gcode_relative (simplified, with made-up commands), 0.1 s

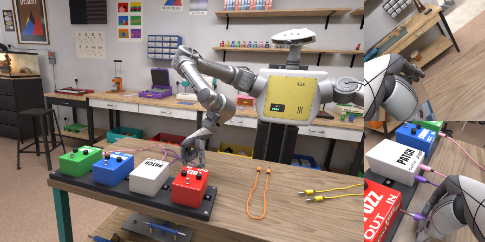R 663 -338 40, 34 21 -92, -1 -97 -23, 0, tips 18 40 123, 19 62 123, 7 49 67, -11 47 60. L 559 377 287, 0 0 -100, -100 0 0, 104, tips 9 10 133, 25 -112 135, 6 -113 135, -11 -113 131. Base. Camera 1285 -189 382, -92 -30 -26, -32 95 5

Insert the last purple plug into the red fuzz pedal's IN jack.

T1 G91 G1 X2.1 Y-0.3 Z0.4 A0.4 B-0.2 C0.1 S0.0
